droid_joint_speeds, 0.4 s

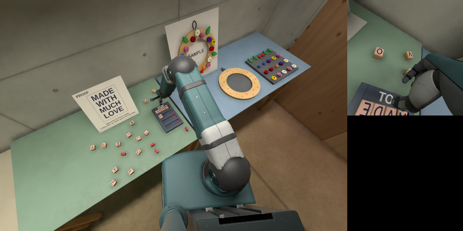R joints -19 67 89 -6 10, 615 218 67, -14 6 -99, 97 20 -13, 22, tips 15 22 124, 15 73 125, 6 44 74. Torso joints 831. Base. Camera 5 168 945, 48 -4 -87, -8 -100 0

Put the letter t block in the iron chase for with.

[0.13, 0.35, -0.89, 0.73, 0.34, 0.78, 0.000, 0.000, 0.000, 0.000, 0.000, 0.000, 0.000, 0.000, 0.000, 0.000, 0.000, 0.000, 0.000]
